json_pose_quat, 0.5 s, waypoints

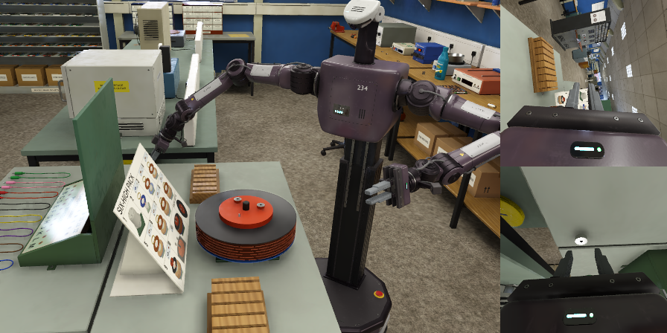R 336 -831 872, 39 -41 -83, 74 67 1, 42. L 597 227 1143, 89 -44 -7, -6 -26 96, 16. Base. Camera 1569 449 1680, -77 -47 -44, -53 85 2
{"right": {"position": [0.336, -0.831, 0.872], "rotation": [0.272, 0.388, 0.873, -0.115], "gripper": 0.042}, "left": {"position": [0.597, 0.227, 1.143], "rotation": [0.528, 0.666, 0.300, 0.433], "gripper": 0.016}, "base": [0.000, 0.000, 0.000]}

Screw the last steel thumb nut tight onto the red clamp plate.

{"right": {"position": [0.334, -0.838, 0.858], "rotation": [0.275, 0.378, 0.876, -0.120]}, "left": {"position": [0.596, 0.227, 1.143], "rotation": [0.529, 0.666, 0.300, 0.433]}}
